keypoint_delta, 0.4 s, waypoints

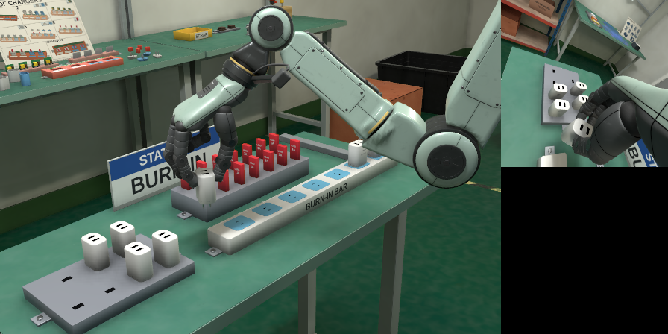R -88 388 932, -1 100 -1, -97 -1 -23, 24, tips 19 36 148, 31 78 150, 7 79 149, -13 51 67. Camera 540, -1 38 93, 100 3 0

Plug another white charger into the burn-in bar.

R583507585488499487516500513t505529490i498485495m500486494r500501500
